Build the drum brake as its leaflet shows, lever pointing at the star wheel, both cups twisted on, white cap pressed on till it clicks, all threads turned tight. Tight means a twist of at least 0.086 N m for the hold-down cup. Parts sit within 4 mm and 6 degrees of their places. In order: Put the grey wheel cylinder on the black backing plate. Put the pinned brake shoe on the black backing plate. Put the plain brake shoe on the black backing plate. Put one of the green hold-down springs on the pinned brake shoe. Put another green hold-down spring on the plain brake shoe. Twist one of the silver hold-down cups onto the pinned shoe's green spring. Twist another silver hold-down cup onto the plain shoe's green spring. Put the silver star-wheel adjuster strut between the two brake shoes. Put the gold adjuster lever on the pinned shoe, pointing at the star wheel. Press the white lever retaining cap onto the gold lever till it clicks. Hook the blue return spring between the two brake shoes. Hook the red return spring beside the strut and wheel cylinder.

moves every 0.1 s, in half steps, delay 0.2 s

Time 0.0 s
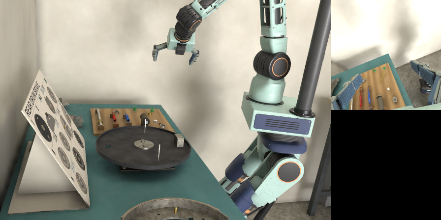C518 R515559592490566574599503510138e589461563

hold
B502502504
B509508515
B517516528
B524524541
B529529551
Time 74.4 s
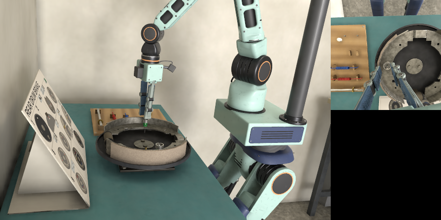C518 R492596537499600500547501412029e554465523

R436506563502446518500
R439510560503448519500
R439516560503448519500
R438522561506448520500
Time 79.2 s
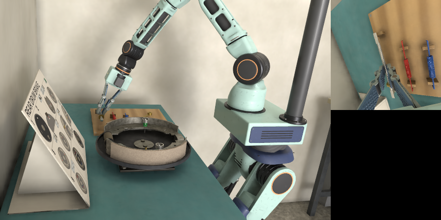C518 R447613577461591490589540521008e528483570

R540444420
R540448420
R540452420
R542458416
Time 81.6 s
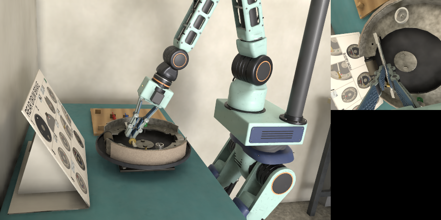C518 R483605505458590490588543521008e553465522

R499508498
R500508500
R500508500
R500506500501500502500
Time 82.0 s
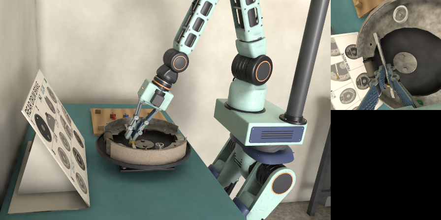C518 R483607505458590490588544521008e551466522

R500506500
hold
hold
R500502500500500500510
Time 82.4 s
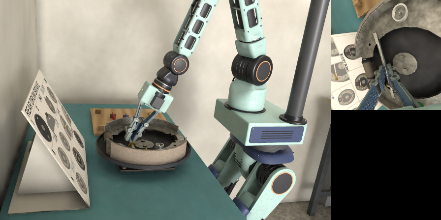C518 R483609505457590490587544521008e550466520

R500502500500500500509
hold
hold
hold
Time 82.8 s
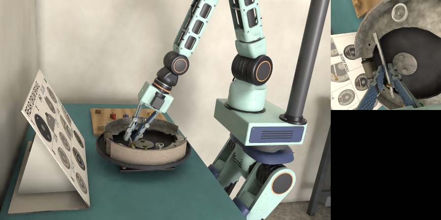C518 R483609505457590490587544521018e550467520

hold
R508476502
R513452508501502497513
R513446537503506493500
R507452568505512489500
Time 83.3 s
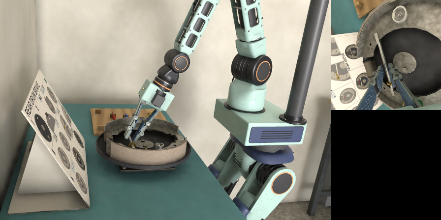C518 R484606505457590490587544521018e552465521

R507464589506516484500
R508472605508520480500
R509478613509520482500
R510482614512520482500
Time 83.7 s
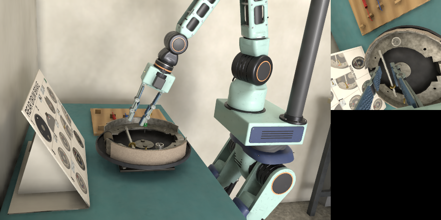C518 R487596520465594497593535514031e563461530

R510488614512522482500
R507494614512522482500
R508502615513522484500e463508489
R510510614516522484500e452512482
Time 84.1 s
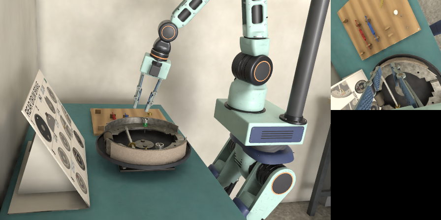C518 R489592544479597508598521501031e565460535

R507520611516520484500
R507528611516522484500
R509536610515520487500
R510540607515520487500
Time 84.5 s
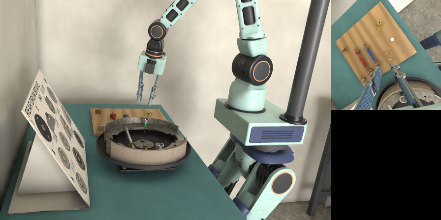C518 R491595568493598519599510487031e555463533

R509544603517518489500
R506546602517518489500
R507546604518518490500
R507546596518516490500
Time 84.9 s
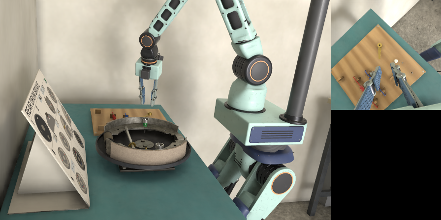C518 R493604591506595530596503473031e537470533

R507546570513512494500e433558504
R503540544508506497500e451546502
R502524521506502498500e474524501
Re492508498
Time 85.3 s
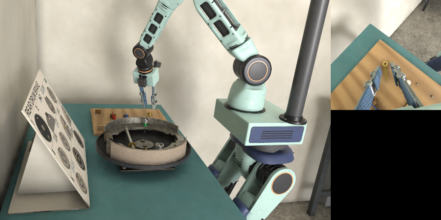C518 R495614609516591537593499462031e520483536

hold
hold
R502512506
R506526513
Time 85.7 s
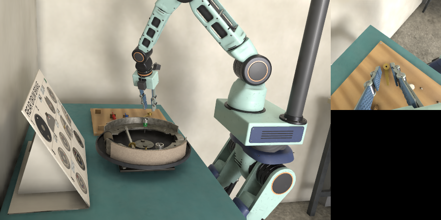C518 R495615611517591539592499462031e517486536

R507528514
R505522511
R501512504
hold
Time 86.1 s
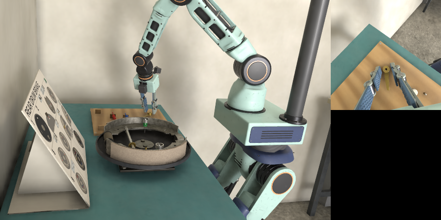C518 R496620613517591539592499462031e514489538

R500500500
R500500500498500501476
hold
hold
